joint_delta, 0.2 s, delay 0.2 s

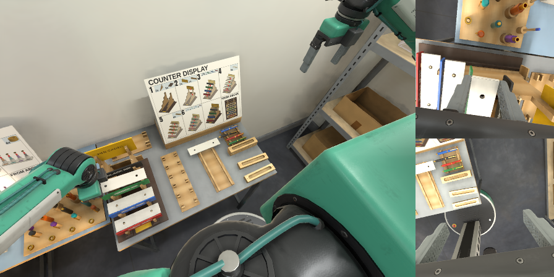R joints 74 53 -53 128 -83 115 -107, 437 -244 1255, 0 0 -100, 0 -100 0, 110. L joints 57 85 -87 117 61 -63 -46, 432 493 967, 14 12 -98, 99 3 15, 40. Torso joints 805. Base. Camera 120 272 1580, 49 -25 -83, -39 -92 5

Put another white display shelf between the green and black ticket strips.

L495503498499494525500497 B500500500
